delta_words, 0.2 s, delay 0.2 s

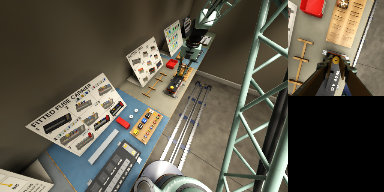R 325 550 663, 0 100 0, 90 0 -43, 25. Base. Camera 1513, 0 80 60, 100 0 0

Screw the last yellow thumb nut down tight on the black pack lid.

R right 0 cw 37 close 10 B500500500
